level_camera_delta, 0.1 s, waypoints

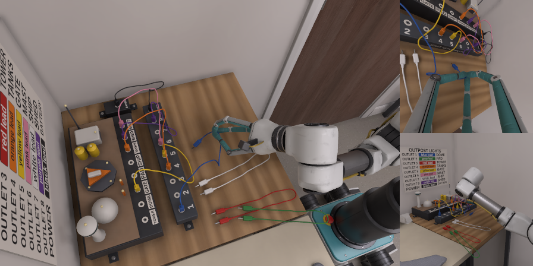R 80 685 409, -61 65 45, 25 -38 89, 0, tips 0 -4 200, 4 4 200, -4 5 200. Base. Camera 802, 4 86 51, 100 -5 0

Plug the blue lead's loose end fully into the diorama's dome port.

R536541475499500499529t500521491i477485488m522485488 B500500500
